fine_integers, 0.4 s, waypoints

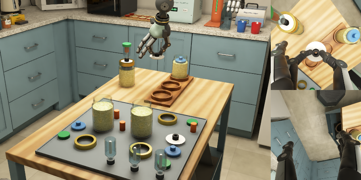R 492 -322 333, 0 0 -100, 0 100 0, 126, tips 0 -75 145, 23 74 147, 0 74 147, -23 74 147. L 650 206 184, 20 -14 -97, -57 -82 0, 17, tips 0 18 145, 23 -83 142, 0 -16 146, -23 -86 141. Base. Camera -105 1401 615, 54 -74 -40, -80 -60 1
49172,-32168,33293,0,-31395,-6,12610,0,-7531,14509,2303,7363,14674,0,7363,14674,-2303,7363,14674,65039,20650,18441,29093,-9154,3635,1712,0,1843,14482,2303,-8270,14246,0,-1639,14649,-2303,-8622,14150,0,0,0

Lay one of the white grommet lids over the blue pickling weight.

49166,-32122,33312,0,-31408,-10,12610,0,-7528,14510,2303,7360,14675,0,7360,14675,-2303,7360,14675,62707,10627,18186,28532,-10547,3529,224,0,1278,14299,2303,-8234,14263,0,-855,14410,-2303,-8592,14167,-7,14,0
